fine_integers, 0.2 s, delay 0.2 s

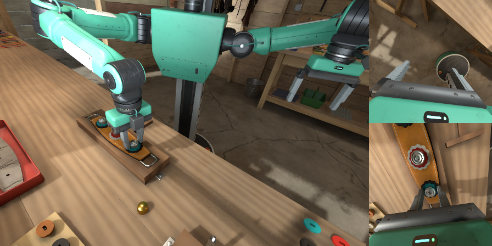R 611 -14 65, 0 -1 -100, -87 50 0, 35. L 414 474 216, 0 0 -100, 0 -100 0, 110. Base. Camera 938 207 430, -78 -16 -60, -27 96 8
61065,-1429,6462,15686,-27158,80,3534,41430,47414,21621,31400,-8,-31,11000,0,0,0

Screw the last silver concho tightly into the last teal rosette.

61112,-1408,6483,24544,-19565,1,3534,41420,47415,21618,31410,-7,-16,11000,17,11,2
